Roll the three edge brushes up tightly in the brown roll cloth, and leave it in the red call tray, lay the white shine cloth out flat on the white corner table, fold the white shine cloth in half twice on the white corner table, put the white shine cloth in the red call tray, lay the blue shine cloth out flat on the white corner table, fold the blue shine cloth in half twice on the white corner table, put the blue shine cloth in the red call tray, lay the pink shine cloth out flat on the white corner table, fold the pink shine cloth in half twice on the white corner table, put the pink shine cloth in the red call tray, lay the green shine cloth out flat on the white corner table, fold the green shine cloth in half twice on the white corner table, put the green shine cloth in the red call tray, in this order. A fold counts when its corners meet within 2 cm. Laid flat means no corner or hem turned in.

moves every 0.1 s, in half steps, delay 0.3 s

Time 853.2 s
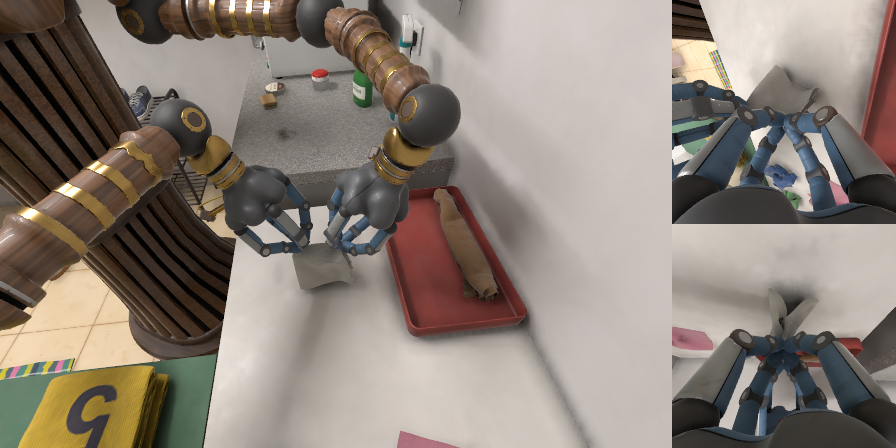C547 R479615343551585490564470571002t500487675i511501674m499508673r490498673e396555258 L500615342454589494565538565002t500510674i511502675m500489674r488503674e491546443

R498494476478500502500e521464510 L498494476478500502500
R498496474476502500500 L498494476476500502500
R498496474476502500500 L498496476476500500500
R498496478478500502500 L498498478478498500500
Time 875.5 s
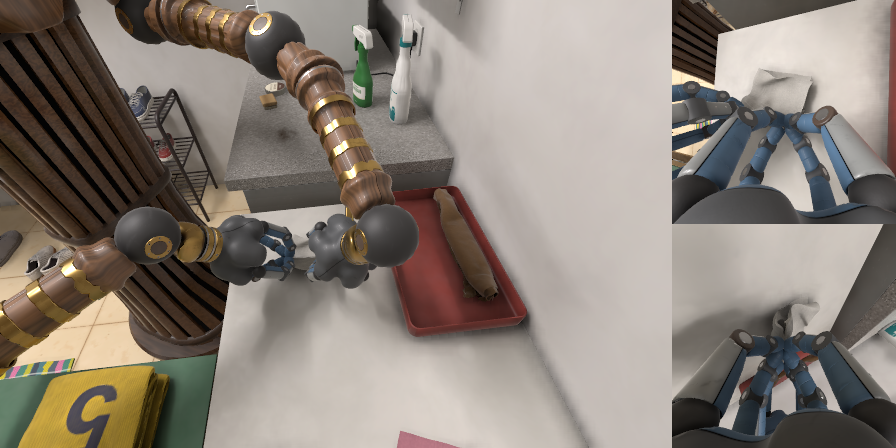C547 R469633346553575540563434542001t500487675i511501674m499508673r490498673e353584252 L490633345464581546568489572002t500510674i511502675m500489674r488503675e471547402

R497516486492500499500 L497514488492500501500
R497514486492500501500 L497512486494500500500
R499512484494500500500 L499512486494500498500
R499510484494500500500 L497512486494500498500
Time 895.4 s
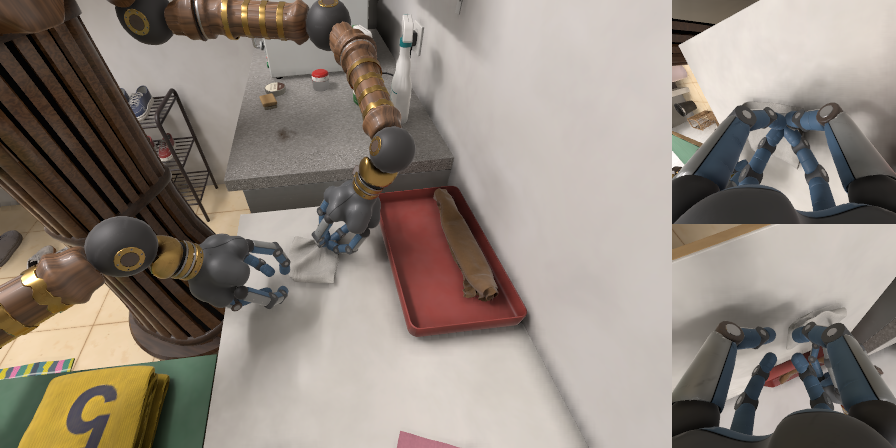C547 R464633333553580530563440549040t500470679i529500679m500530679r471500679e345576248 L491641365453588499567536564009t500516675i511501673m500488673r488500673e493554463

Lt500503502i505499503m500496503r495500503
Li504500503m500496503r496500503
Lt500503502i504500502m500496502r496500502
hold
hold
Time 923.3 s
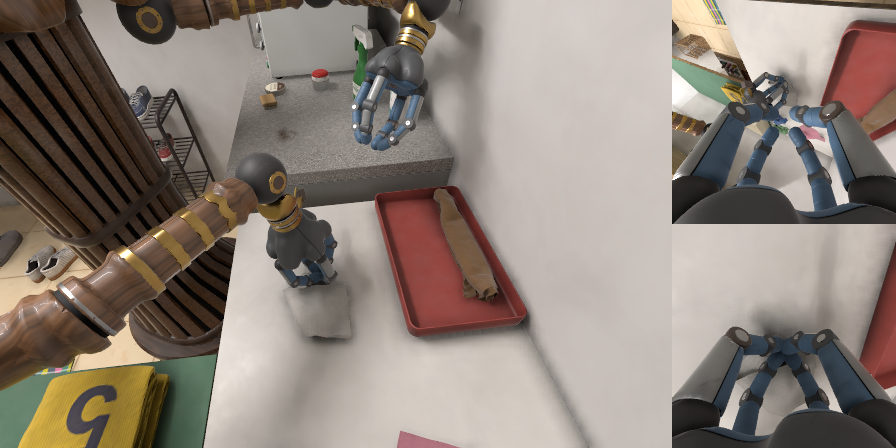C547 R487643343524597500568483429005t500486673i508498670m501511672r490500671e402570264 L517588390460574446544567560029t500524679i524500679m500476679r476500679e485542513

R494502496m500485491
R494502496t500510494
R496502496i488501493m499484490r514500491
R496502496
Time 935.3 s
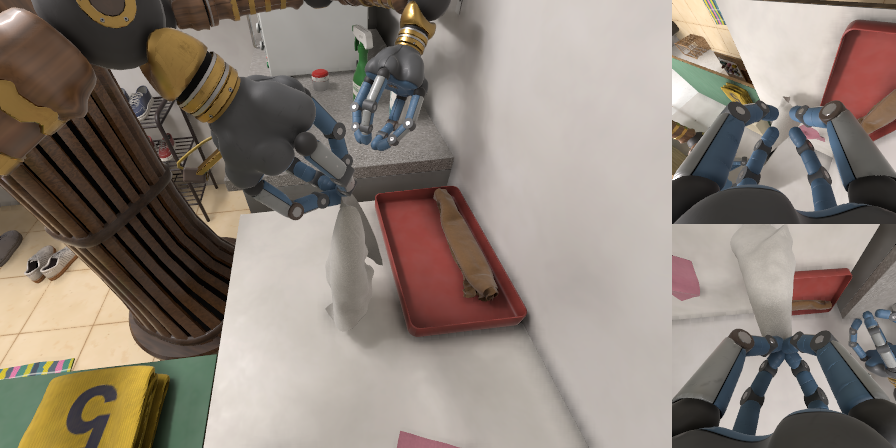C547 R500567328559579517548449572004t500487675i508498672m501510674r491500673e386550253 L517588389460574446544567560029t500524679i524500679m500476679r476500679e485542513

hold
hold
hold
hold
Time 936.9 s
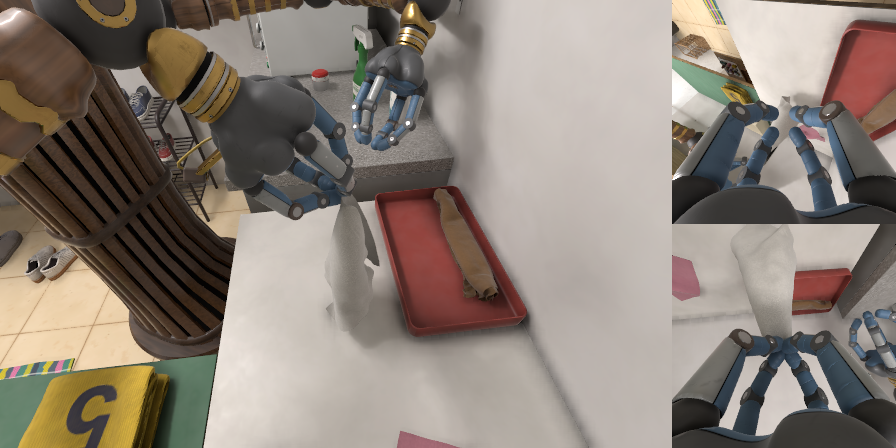C547 R500567328559579517548449572004t500487675i508498672m501510674r491500673e386550253 L517588389460574446544567560029t500524679i524500679m500476679r476500679e485542513

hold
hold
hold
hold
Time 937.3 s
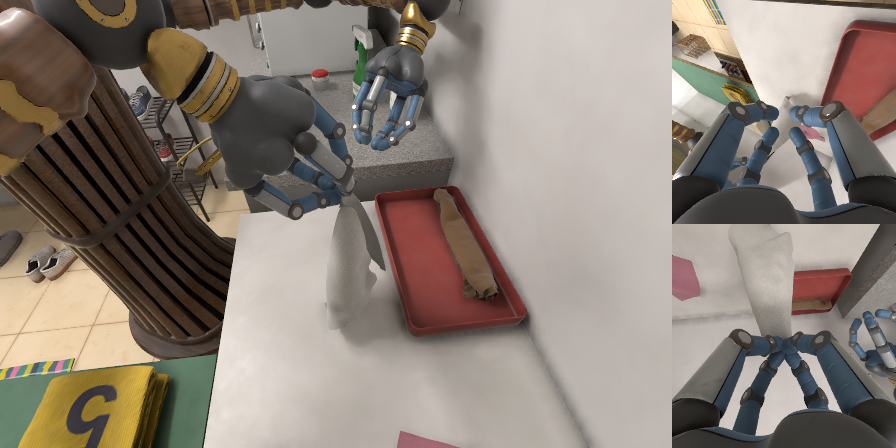C547 R500567328559579517548449572004t500487675i508498672m501510674r491500673e386550253 L517588389460574446544567560029t500524679i524500679m500476679r476500679e485542513

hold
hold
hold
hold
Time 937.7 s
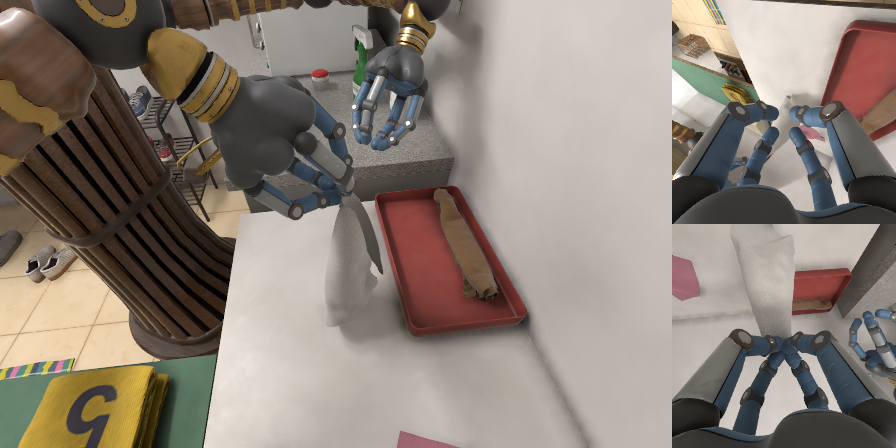C547 R500567328559579517548449572004t500487675i508498672m501510674r491500673e386550253 L517588389460574446544567560029t500524679i524500679m500476679r476500679e485542513

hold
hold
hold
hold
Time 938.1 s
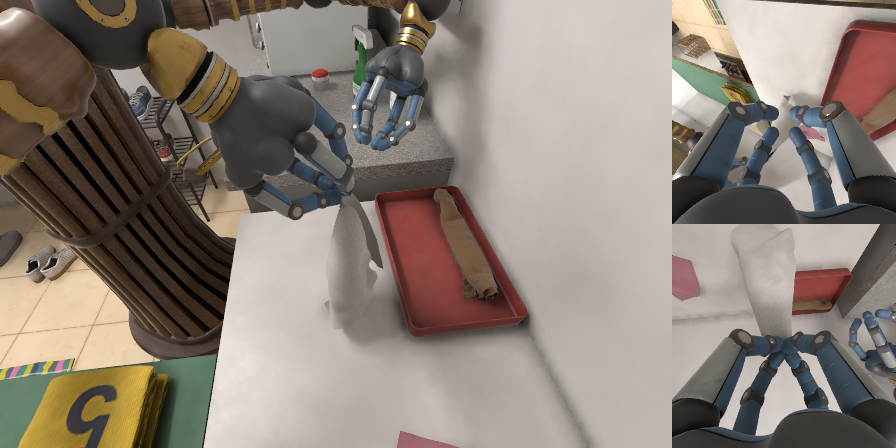C547 R500567328559579517548449572004t500487675i508498672m501510674r491500673e386550253 L517588389460574446544567560029t500524679i524500679m500476679r476500679e485542513

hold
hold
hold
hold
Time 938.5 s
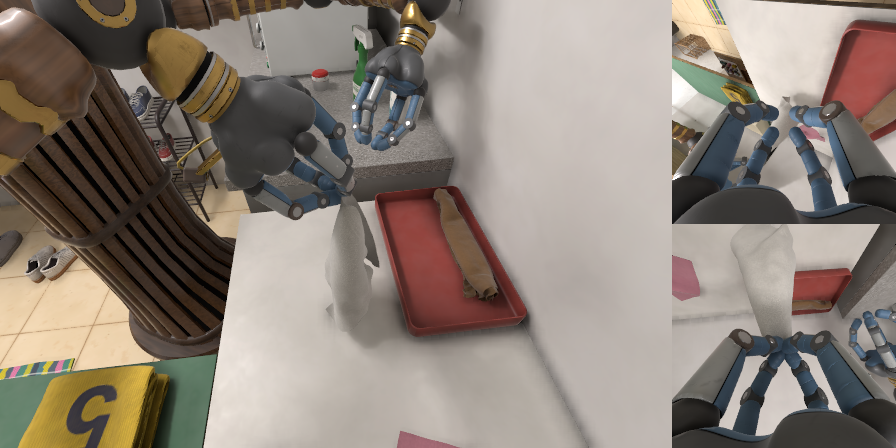C547 R500567328559579517548449572004t500487675i508498672m501510674r491500673e386550253 L517588389460574446544567560029t500524679i524500679m500476679r476500679e485542513

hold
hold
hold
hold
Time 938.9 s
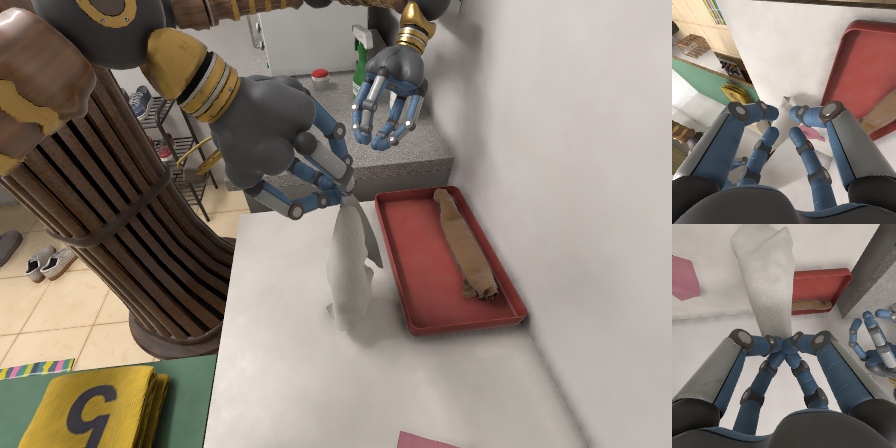C547 R500567328559579517548449572004t500487675i508498672m501510674r491500673e386550253 L517588389460574446544567560029t500524679i524500679m500476679r476500679e485542513

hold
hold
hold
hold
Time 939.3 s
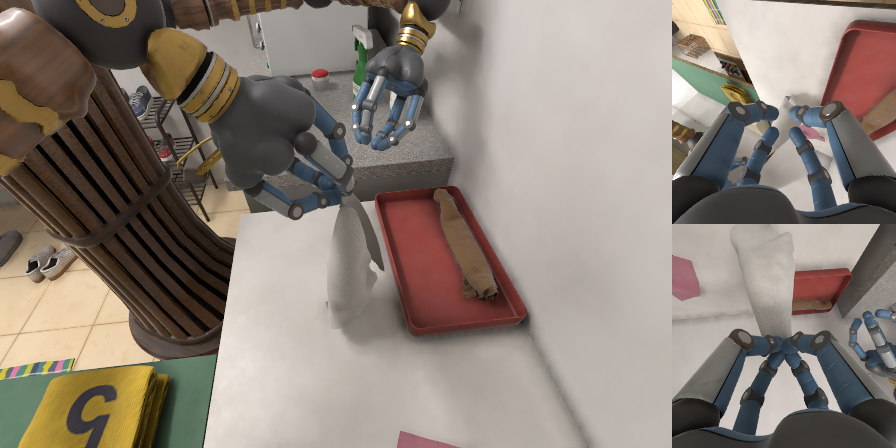C547 R500567328559579517548449572004t500487675i508498672m501510674r491500673e386550253 L517588389460574446544567560029t500524679i524500679m500476679r476500679e485542513

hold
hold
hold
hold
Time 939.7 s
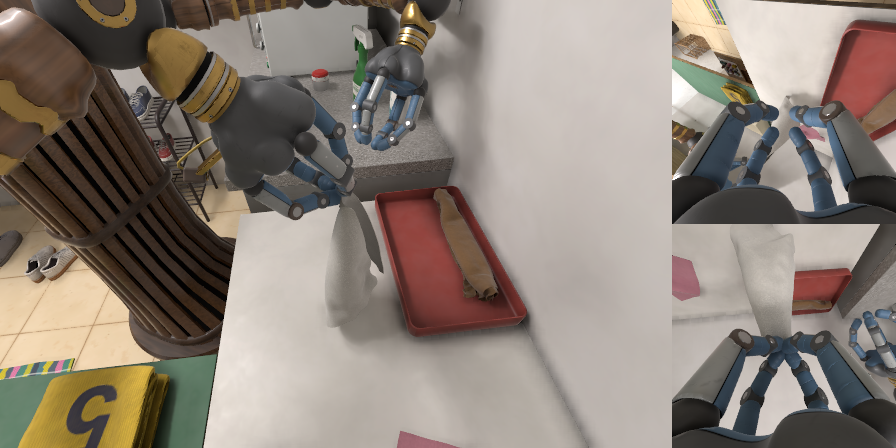C547 R500567328559579517548449572004t500487675i508498672m501510674r491500673e386550253 L517588389460574446544567560029t500524679i524500679m500476679r476500679e485542513

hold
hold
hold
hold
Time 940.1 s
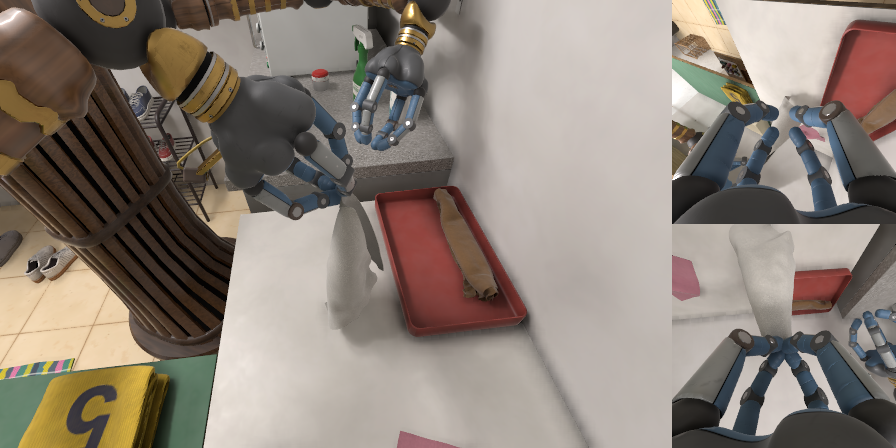C547 R500567328559579517548449572004t500487675i508498672m501510674r491500673e386550253 L517588389460574446544567560029t500524679i524500679m500476679r476500679e485542513

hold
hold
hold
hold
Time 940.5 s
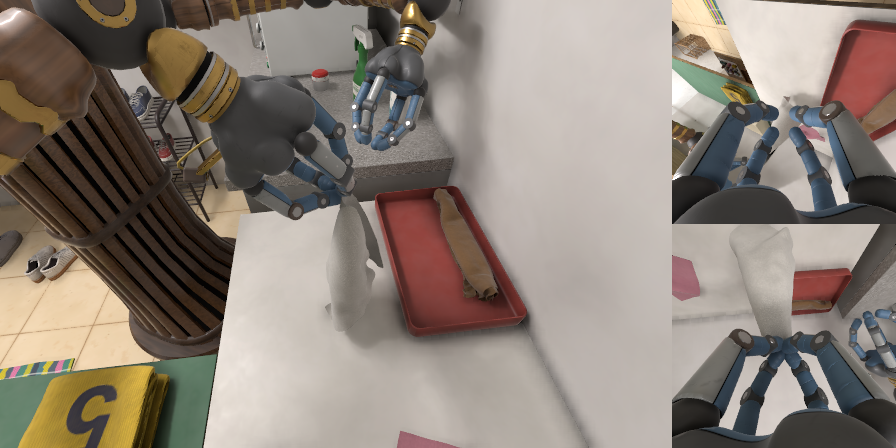C547 R500567328559579517548449572004t500487675i508498672m501510674r491500673e386550253 L517588389460574446544567560029t500524679i524500679m500476679r476500679e485542513

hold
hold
R498498502498496500500 L498500498t500501500i502500500m500499500r499500500
R498498500498492500500 L500504494500500502500e507498483
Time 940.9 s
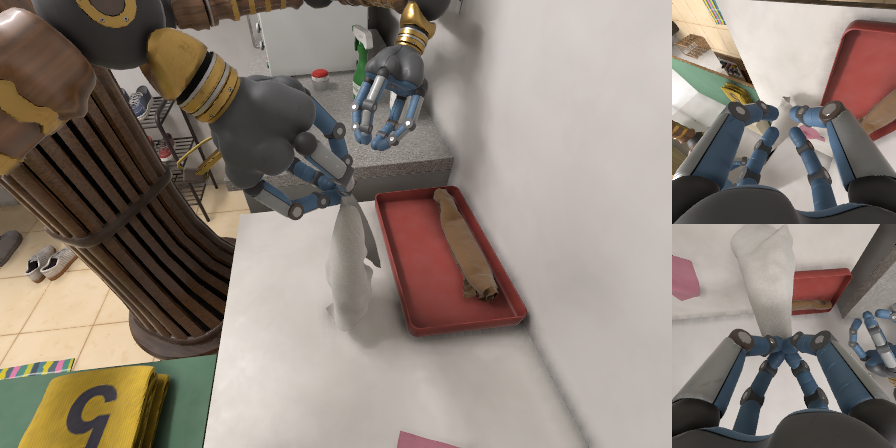C547 R500567328559579517548449572004t500487675i508498672m501510674r491500673e386550253 L517588389460574446544567560029t500524679i524500679m500476679r476500679e485542513

R496498500498488498500 L499506492i501500500m500499500e507500483
R496498500498486498500 L499506490502502502500
R496498500498484500500 L499508490502502502500
R496498500498482500500 L501510488500502502500
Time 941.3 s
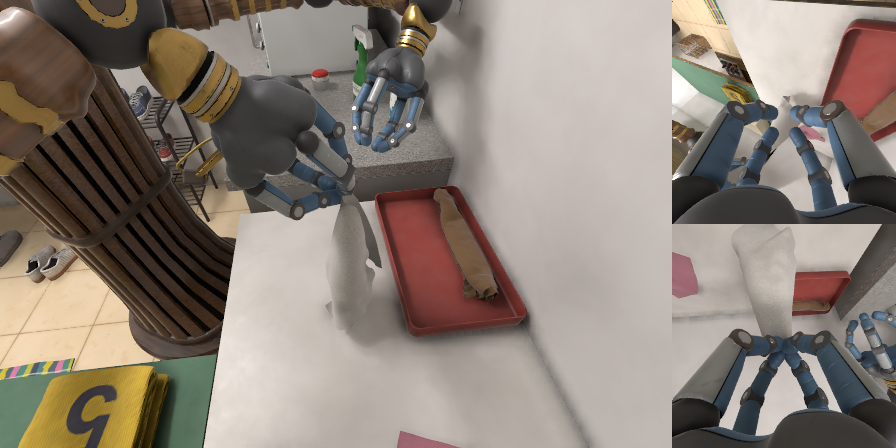C547 R500567328558579519544450575004t500487675i508498672m501510674r491500673e385551253 L517589388459574446543567560031t500525679i526500679m500475679r475500679e486542512

R496498502498480500500 L501512488500502502500
R496498502498480500500 L501512486502504504500
R496496502498478500500e506504504 L501512486502504504500
R498496500498476500500 L501512484502502504500
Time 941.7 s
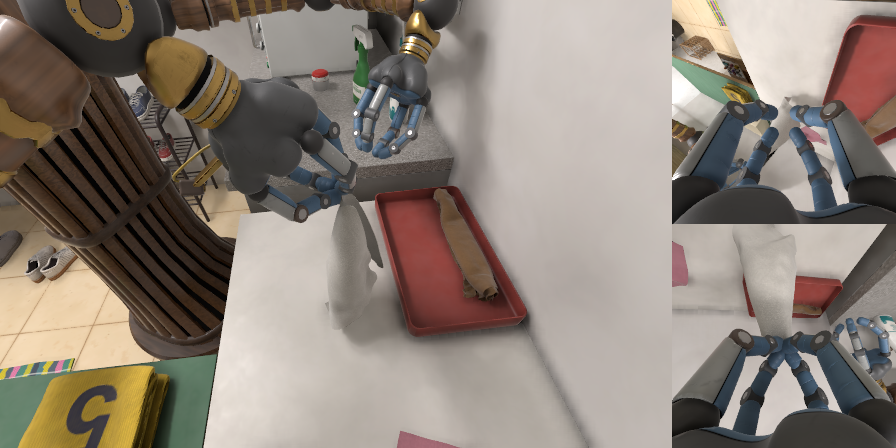C547 R500567328555580525533451581004t500487675i508498672m501510674r491500673e385552253 L518591386457573448543568560031t500525679i526500679m500475679r475500679e487544508

R496496500496476498500 L503514484502502504500
R496498500496476498500 L501516482502504504500
R496498502496474500500 L501514482502504504500
R496498502496474500500 L503514482502504502500
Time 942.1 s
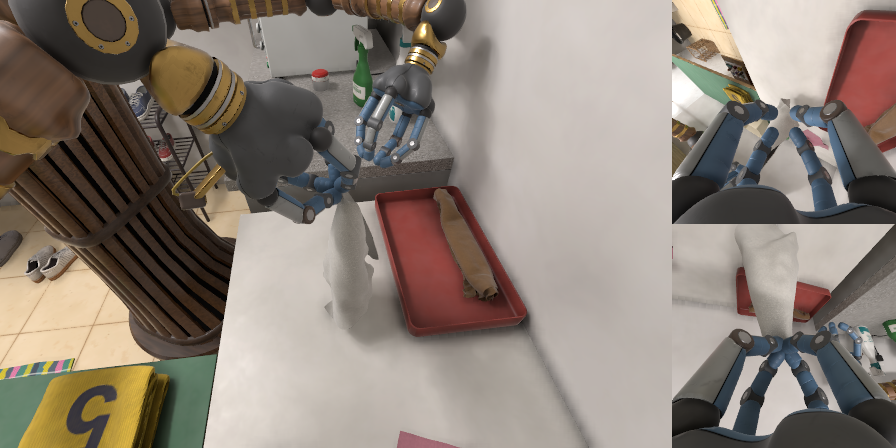C547 R499567328550580533518453587004t500487675i508498672m501510674r491500673e385554253 L519594382453573450542568560031t500525679i526500679m500475679r475500679e489546502

R496498502496474500500e512500505 L503516482502504502500
R496496502496472500500 L501516482502504504500
R496496502496472500500 L503516482502502506500e508510455
R498498502498474500500 L503516482502502504500e508508455
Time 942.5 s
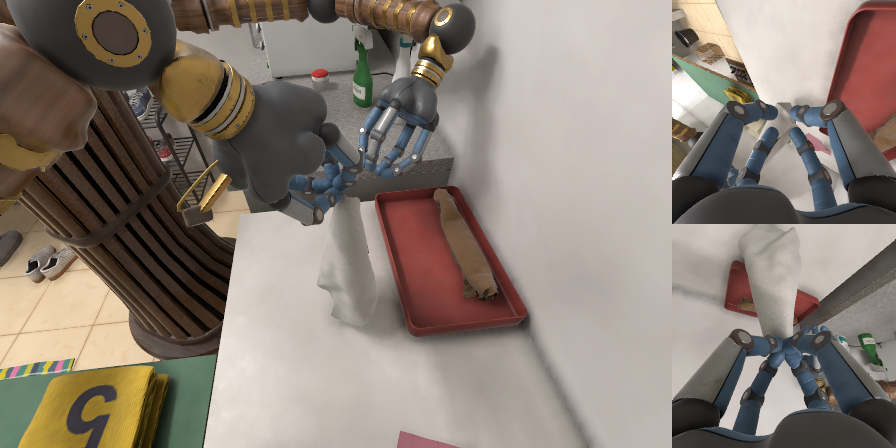C547 R499567328543581540500456590004t500487675i508498672m501510674r491500673e387554254 L519598378449572453543568559031t500525679i526500679m500475679r475500679e491548494

R498498502496476500500 L501516482502504504500e506506455
R496496502496476498500 L500516480502504504500e506512451
R496496502496476498500 L502516480502504504500e502514454
R496498502496476500500 L503516482502504504500
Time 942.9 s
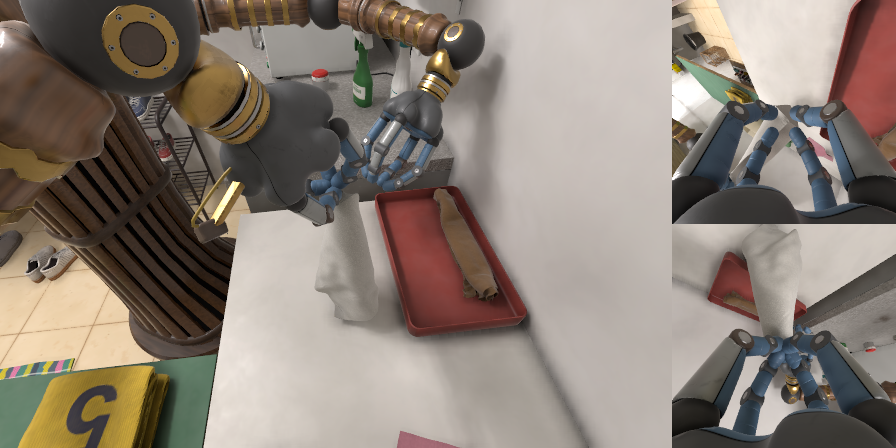C547 R498566329534582546482458589003t500487675i508498672m501510674r491500673e390554255 L520602373445571456541569560031t500525679i526500679m500475679r475500679e493549487

R496498504496476500500 L503516482502504504500
R498496504498478500500 L501516484502504504500
R498498502498480500500t500512493i485502491r515502490 L501514484502502504500
R496498502498484500500 L501512484502502502500
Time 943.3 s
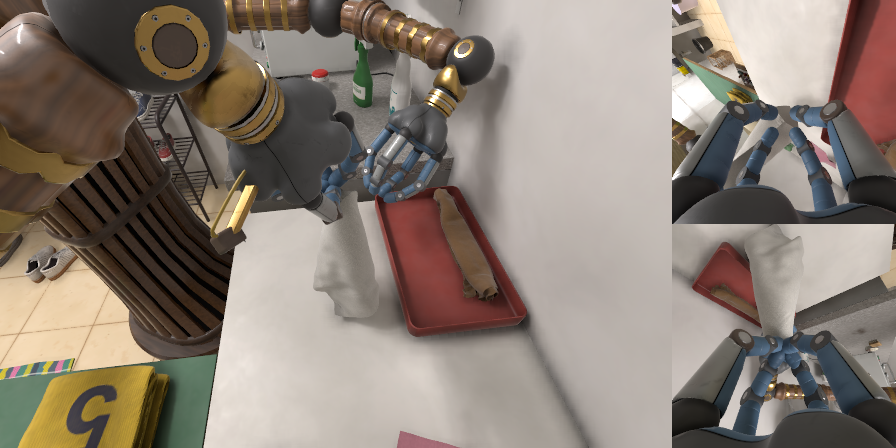C547 R497566329526583549465461585003t500488675i509498672m501510674r492498672e394554257 L521606369441570459541569559031t500525679i526500679m500475679r475500679e494552477

R496496504498488500500t500498504i507502507m499504506r494501507 L501510488502502502500
R498496504498494500500i506501506m499504505r494501506
R498498502t500501502i504501505m499501503r496501504
Rt500505500i499500502m500496500r502500501
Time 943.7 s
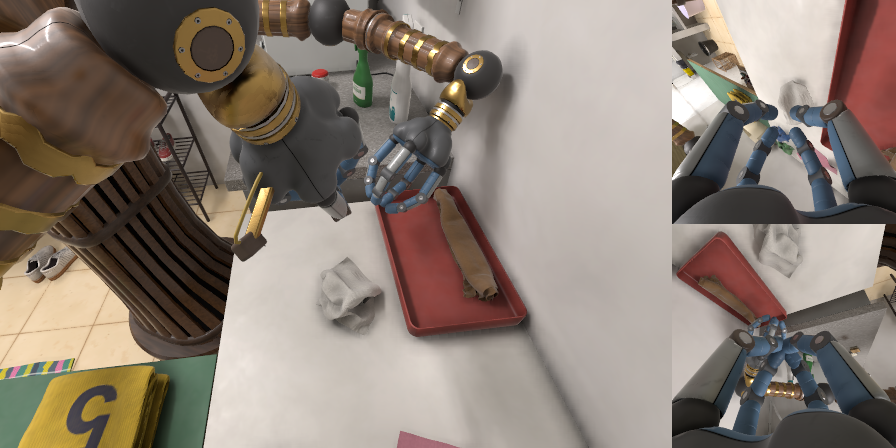C547 R497566329519584551454462580005t500486677i509499674m501512675r491499674e397554259 L522609365439569461540570560031t500525679i526500679m500475679r475500679e494554470

R498498504t500505500i496500501m500495500
Rt500505500i495500500m500495500r504500501
Rt500506499i494500499m500494499r505500499
R498500502t500497499i502500499m500502499r498500499 L498496504
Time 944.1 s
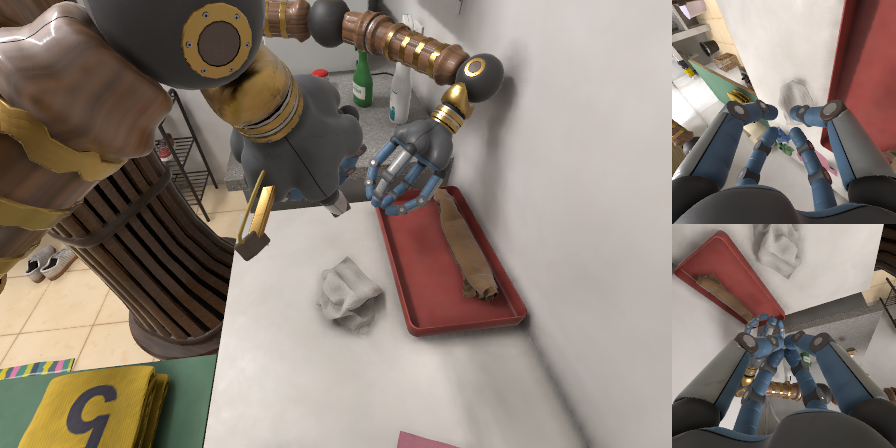C547 R497566329519584550454462580005t500488680i513500679m500513679r488500679e397554259 L522609365439569461540569560031t500525679i526500679m500475679r475500679e494554470

R500508506496500500500t500491499i508500499m500508499r492500499 L495490512498498498500
R501518512494498500500t500487498i514500499m500514498r486500499 L494480523498496496500
R503524518492498499500t500483500i517500500m500518500r482500500 L493472535497494492500
R505530518490498499500t500485500i517500500m500517500r483500500 L491468539495494492500
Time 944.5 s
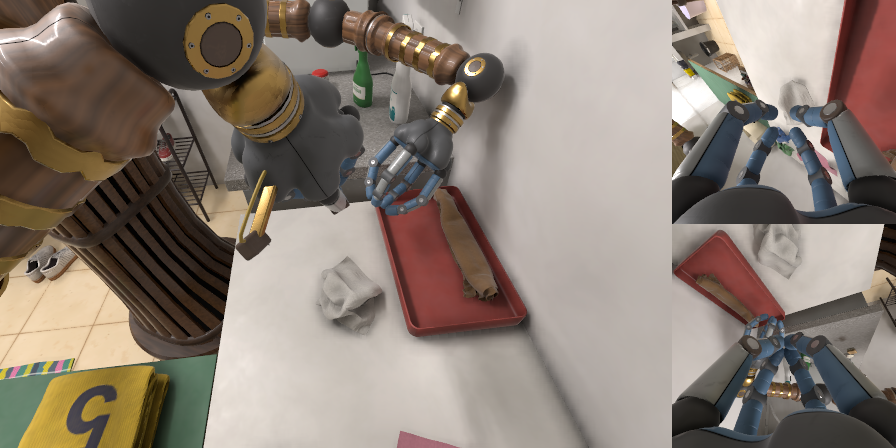C547 R497567329519585550454463581009t500485679i514500679m500514679r486500679e398554259 L521608366439569461540569560031t500525679i526500679m500475679r475500679e494554472

R506536520488498501500 L489464543493492493500e495486565
R506540522486498499500 L490462545493492491500e493480567
R506544524486498499500e517498511 L490460547495492490500e489480569
R506546524486498499500 L488458545495492490500e485486565
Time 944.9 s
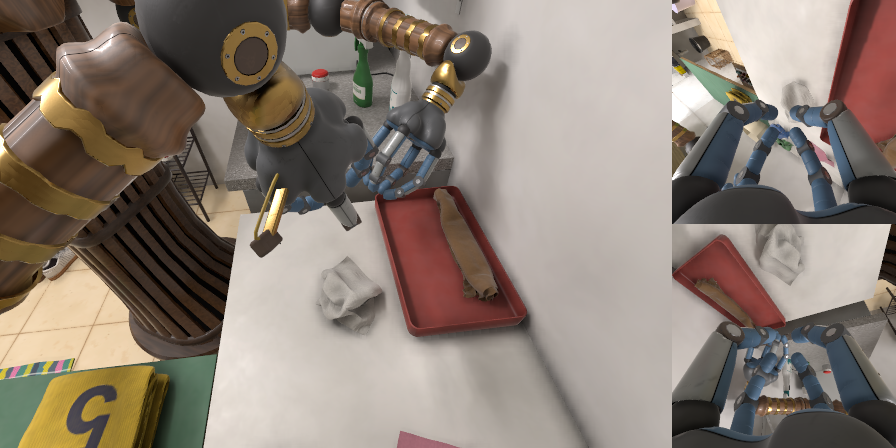C547 R499574333518588544453469582046t500467679i532500679m500532679r468500679e400554261 L520602373446571456541569560031t500525679i526500679m500475679r475500679e493550487

R508546523484496499500 L489460543495492490500e485482561
R508552525482496499500 L489466541495494492500e484488553
R510554527482498499500 L491468537496494494500e487490541
R510554527482498499500 L492474529496496494500e487490535
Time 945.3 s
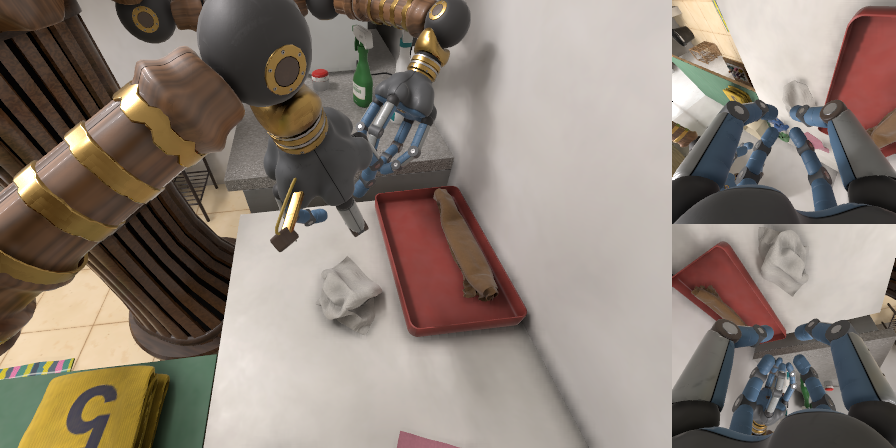C547 R501585337517592534450478584049t500466679i535500679m500535679r465500679e404554263 L518594383455574450543567560031t500525679i526500679m500475679r475500679e489545504

R508556525482496499500 L493482519498498496500
R508556525484496499500 L495488512498498498500
R508554525484498499500
R506556526484498499500e530502526
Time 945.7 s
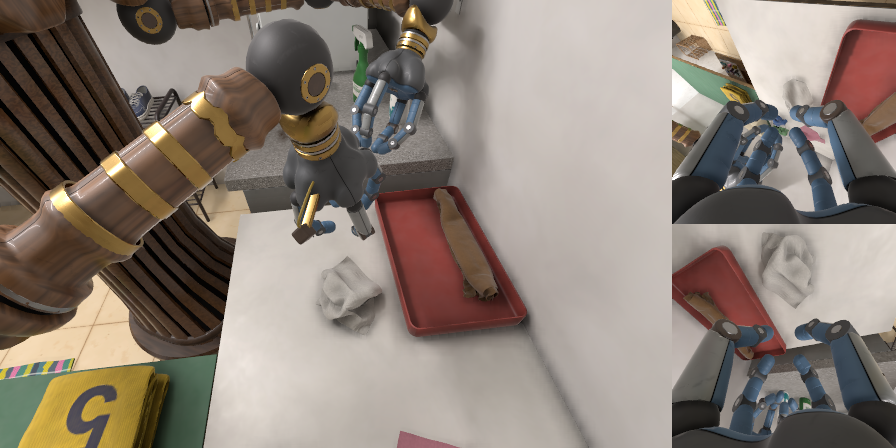C547 R503598343516596522448490585049t500466679i535500679m500535679r465500679e410555267 L517588389460574446544567560031t500525679i526500679m500475679r475500679e486542513

R506556524484498497500 L498498498
R506554524484496497500
R506552522486496499500
R506550520488498499500
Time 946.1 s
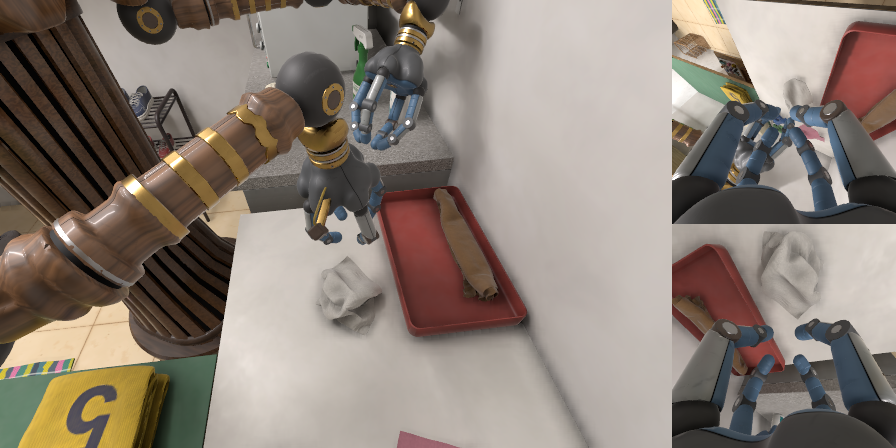C547 R505610348517598510447500585049t500466679i535500679m500535679r465500679e416556272 L517588390461574446544567560031t500525679i526500679m500475679r475500679e485542514

R505548516488498499500
R503544516490498499500e524510526
R501542512492500499500e520510522
R501538510494500498500e516512519
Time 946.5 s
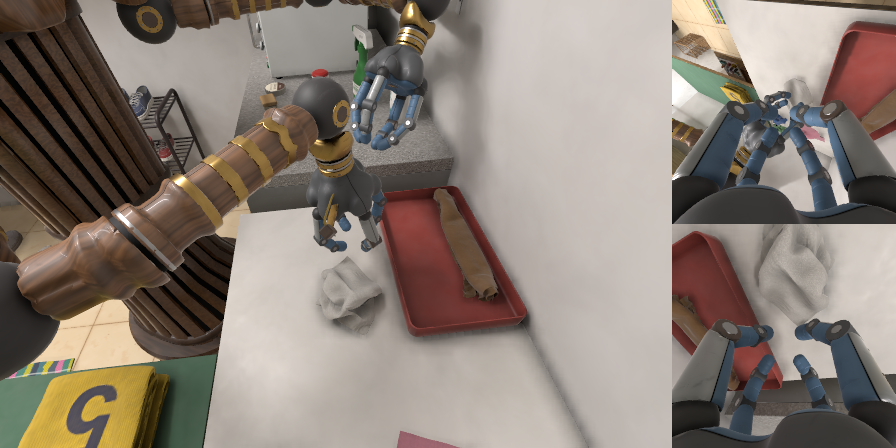C547 R507622352517599500444509583049t500466679i535500679m500535679r465500679e422559278 L517588390460574446544567560031t500525679i526500679m500475679r475500679e485542514

R500534506496498500500
R498528502
R498524500498500498500
R498520500
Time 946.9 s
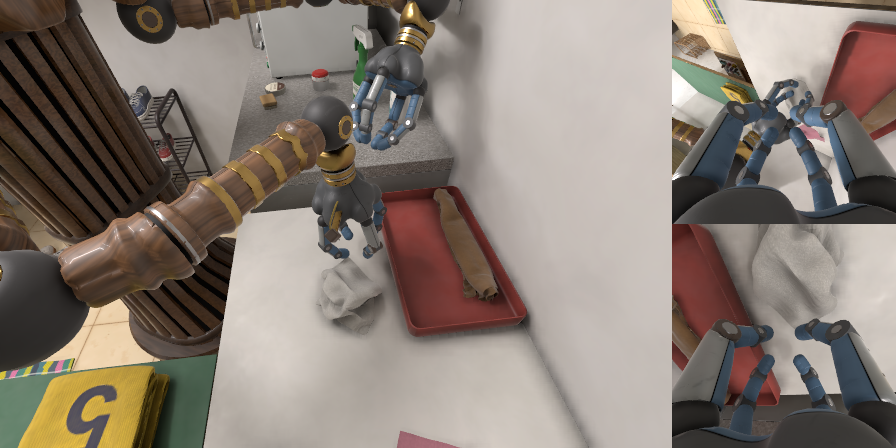C547 R508631354516599495444513582049t500466679i535500679m500535679r465500679e425561282 L517588390460574446544567560031t500525679i526500679m500475679r475500679e485542514

R498520500
R498518498
R496516498
R498514498
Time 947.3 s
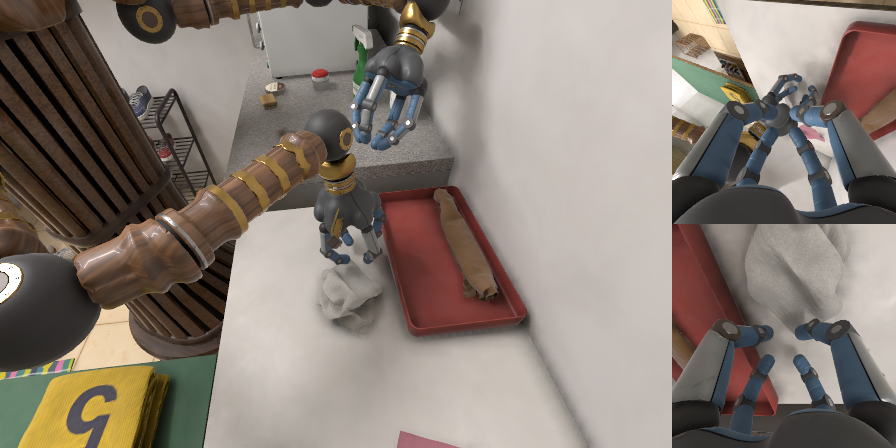C547 R508636354517598494444514582049t500466679i535500679m500535679r465500679e425564282 L517588390460574446544567560031t500525679i526500679m500475679r475500679e485542514

R498512498
R498510500
R498508500
R498508500
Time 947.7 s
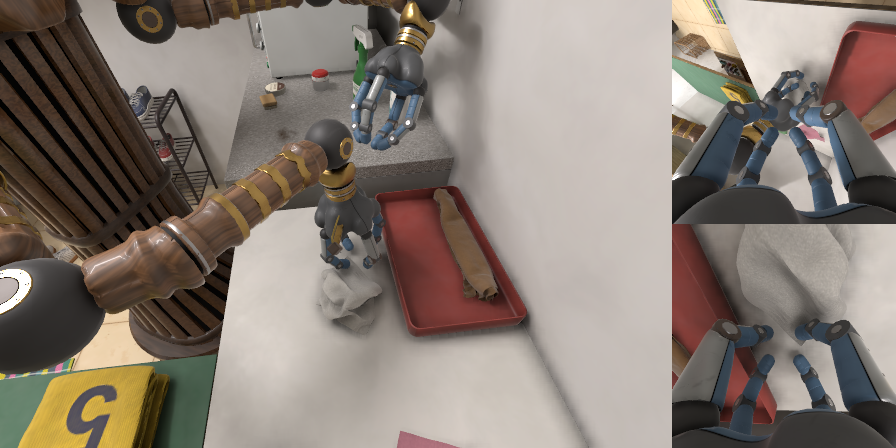C547 R508640354517598495444514582049t500466679i535500679m500535679r465500679e424566282 L517588390460574446544567560031t500525679i526500679m500475679r475500679e485542514

R498506500
R496504500
hold
hold
